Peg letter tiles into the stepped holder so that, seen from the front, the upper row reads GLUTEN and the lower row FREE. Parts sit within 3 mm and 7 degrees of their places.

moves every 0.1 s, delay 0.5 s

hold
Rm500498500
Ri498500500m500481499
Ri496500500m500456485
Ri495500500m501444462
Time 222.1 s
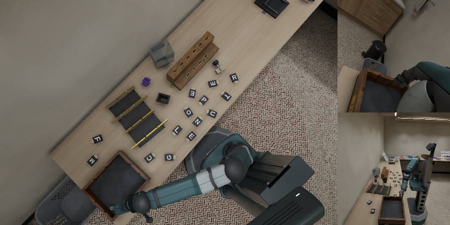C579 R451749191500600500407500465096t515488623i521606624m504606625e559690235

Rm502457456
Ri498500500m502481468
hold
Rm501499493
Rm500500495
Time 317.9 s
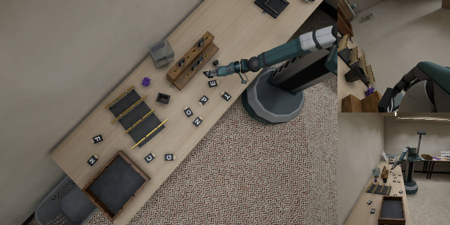C579 R557762364436576511424439478023t515520624i515571626m506544566e674676371

R504474552482513500500
R505473552481513499500
R506474551481513499500
R507474550481513499500t499506499
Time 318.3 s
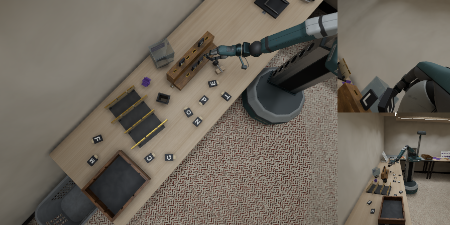C579 R556750385435576501425435511023t515520624i515571626m506544566e678670380

R508477545483512498500
R508480539486510498500
R506486528490508498500
R504491518494505499500t501506499
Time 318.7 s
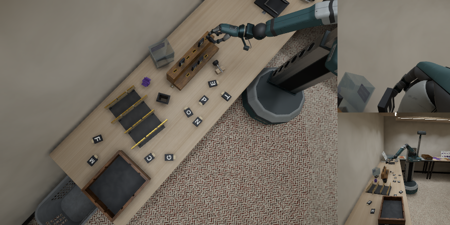C579 R558739406435575491429444543023t515520624i515571626m506544566e683664388

R502496509
R501499503499501500500
hold
hold
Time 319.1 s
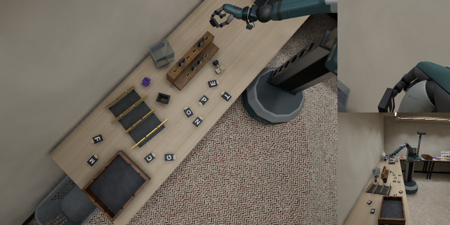C579 R561730422435575485436458565023t514520624i515571626m506544566e687660393

hold
B504500500
B510500500
B518500500
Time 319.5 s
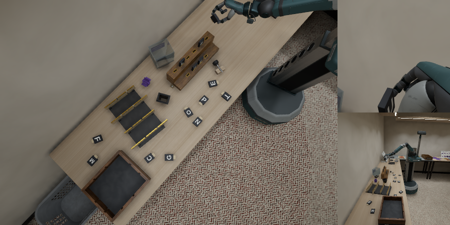C579 R561729424435574484438460567023t515520624i515571626m506544566e688660393

B525500499
B532500499
B539500499
B545500499
B550500499
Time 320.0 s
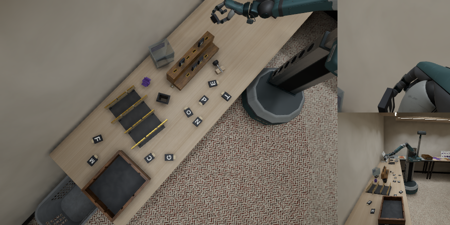C579 R560729422435574484438460567023t515520624i515571626m506544566e686660390

B555500499
B560500499
B564500499
B566500499
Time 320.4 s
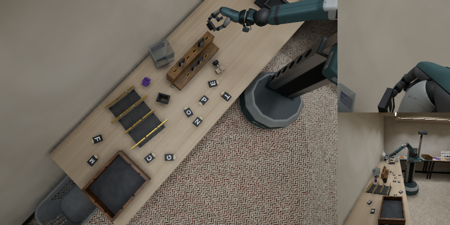C579 R553729409435574484438460567023t515520624i515571626m506544566e678660375

B568500499
B571500498
B572500498
B572500499
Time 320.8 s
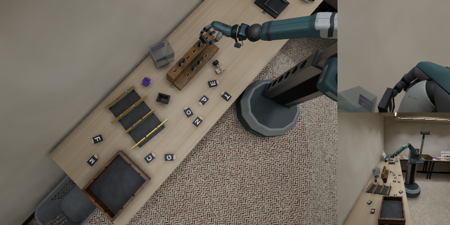C579 R542729388435574484438460567023t515520624i515571626m506544566e666660353

B571500499
B569500499
B567500499
B564500499
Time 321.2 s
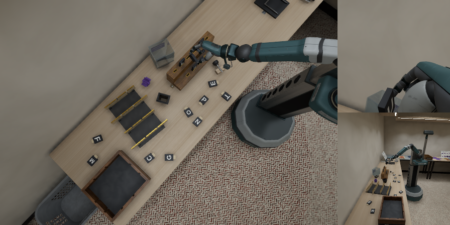C579 R528729361435574485438460568023t515520624i515571626m506544566e652660326

B560500498
B556500499
B551500499
B545500499
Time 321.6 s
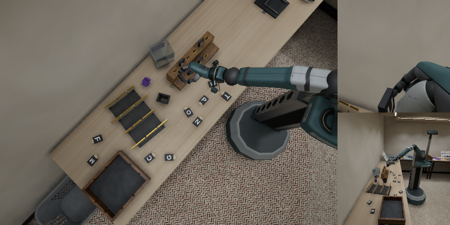C579 R513729335435574485438460568023t515520624i515571626m506544566e638660299

B539500499
B533500499
B527500500
B520500500
